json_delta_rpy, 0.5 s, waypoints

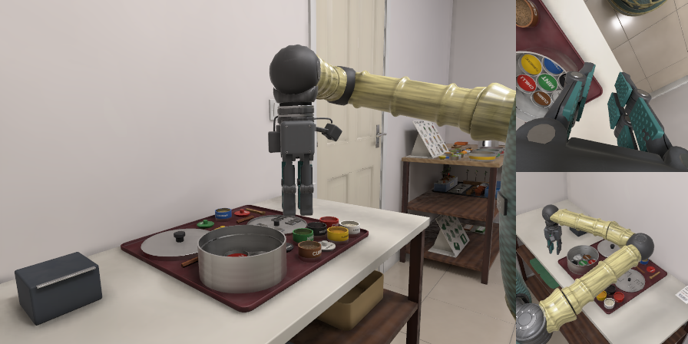R 526 102 199, 0 1 -100, -42 91 1, 30. Base. Camera 325 672 361, 43 -89 -17, -90 -43 -4

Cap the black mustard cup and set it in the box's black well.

{"arm": {"position": {"x": 85.7, "y": -160.7, "z": -53.5}, "rotation": {"roll": -0.1, "pitch": -0.2, "yaw": 13.4}}, "base": {"forward": 0.3, "left": 0.0, "turn_left": 0.0}}
